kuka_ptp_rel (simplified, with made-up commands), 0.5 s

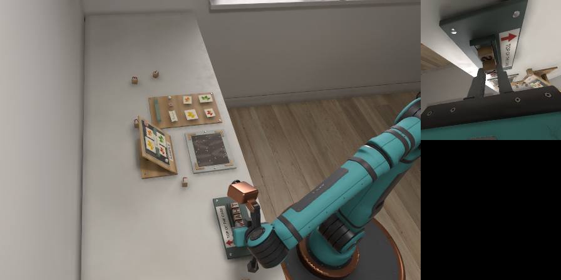R joints -36 -7 122 -38 85 122, 492 145 878, 16 -64 -75, 97 25 0, 23. Base. Camera 656 699 1907, -4 -66 -75, -100 -4 8

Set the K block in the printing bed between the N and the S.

PTP_REL {A1 -0.10, A2 0.46, A3 1.04, A4 -0.06, A5 -1.12, A6 0.99}
GRIP(0.0)
